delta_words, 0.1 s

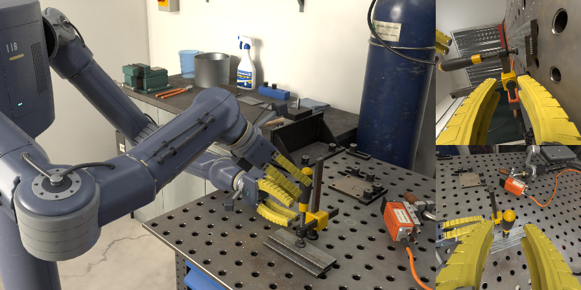R 161 431 820, 71 68 20, 31 -5 -95, 54. L 185 562 910, 67 6 -74, 0 100 9, 36. Camera 618, 0 39 92, 100 0 0

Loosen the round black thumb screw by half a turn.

R right 4 down 3 away 2 close 1 L right 3 down 1 near 2 close 1
